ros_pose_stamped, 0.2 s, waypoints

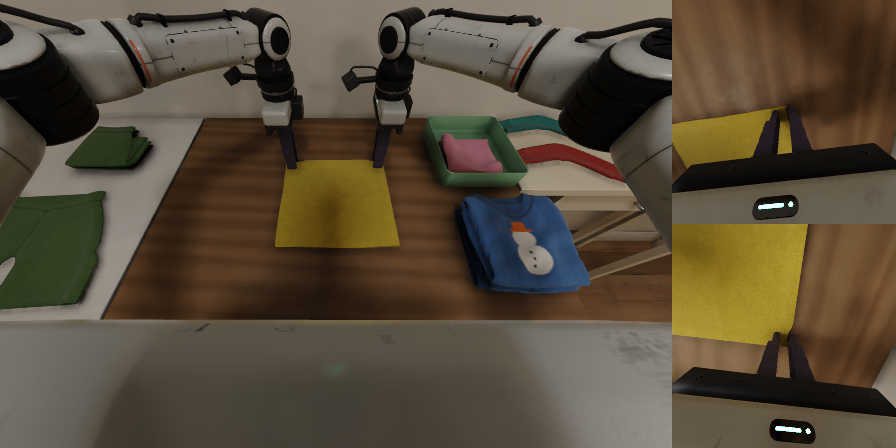R 586 -107 15, -4 0 -100, 100 0 -4, 17. L 582 114 15, -3 0 -100, 100 -1 -3, 17. Base. Head 0 58. Camera 137 0 423, 53 0 -85, 0 -100 0
right_pose: {position: {x: 0.5862, y: -0.1075, z: 0.0147}, orientation: {x: -0.707, y: -0.707, z: 0.012, w: 0.013}}
right_gripper: {position: 0.0165}
left_pose: {position: {x: 0.5819, y: 0.1144, z: 0.0150}, orientation: {x: -0.711, y: -0.703, z: 0.011, w: 0.012}}
left_gripper: {position: 0.0172}
base: {forward: 0.0000, left: 0.0000, turn_left: 0.000}
head: {pan: 0.002, tilt: 1.018}

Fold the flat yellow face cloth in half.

right_pose: {position: {x: 0.5842, y: -0.1085, z: 0.0107}, orientation: {x: -0.707, y: -0.707, z: 0.012, w: 0.013}}
right_gripper: {position: 0.0086}
left_pose: {position: {x: 0.5799, y: 0.1144, z: 0.0120}, orientation: {x: -0.711, y: -0.703, z: 0.012, w: 0.012}}
left_gripper: {position: 0.0082}
